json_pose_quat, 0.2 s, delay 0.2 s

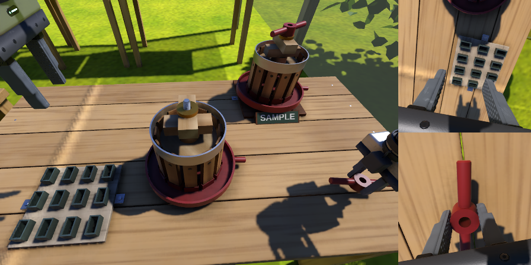R 302 -405 44, -1 0 -100, -99 -10 1, 35. L 379 219 287, 0 0 -100, -100 0 0, 53. Base. Head -3 49. Camera 117 -5 466, 65 -4 -76, -6 -100 0
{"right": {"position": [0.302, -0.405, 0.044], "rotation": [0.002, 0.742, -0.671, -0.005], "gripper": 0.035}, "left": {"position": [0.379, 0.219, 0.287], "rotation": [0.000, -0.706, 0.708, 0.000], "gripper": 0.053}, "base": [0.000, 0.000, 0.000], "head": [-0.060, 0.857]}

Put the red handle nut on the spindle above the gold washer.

{"right": {"position": [0.365, -0.340, 0.094], "rotation": [0.002, 0.799, -0.601, -0.003], "gripper": 0.000}, "left": {"position": [0.380, 0.220, 0.286], "rotation": [-0.001, -0.706, 0.708, 0.000]}, "head": [-0.062, 0.856]}
